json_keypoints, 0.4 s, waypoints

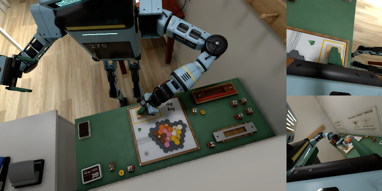R 396 -236 381, 17 98 -7, 91 -18 -38, 110. L 435 174 54, 17 -62 -76, -97 -26 0, 0. Base. Camera 727 242 847, -45 -5 -89, -1 100 -6
{"right": {"points": [375.8, -354.4, 389.1, 336.8, -224.7, 405.6, 454.6, -248.1, 355.9]}, "left": {"points": [414.9, 248.9, 145.9, 425.3, 171.4, 54.3, 444.6, 176.6, 54.2]}, "base": [0.0, 0.0, 0.000]}

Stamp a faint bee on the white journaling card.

{"right": {"points": [376.0, -354.0, 389.7, 337.3, -224.2, 406.3, 455.0, -247.8, 356.4]}, "left": {"points": [414.8, 248.5, 150.1, 425.4, 171.8, 57.9, 444.6, 177.2, 57.8]}, "base": [0.3, 0.3, 0.000]}
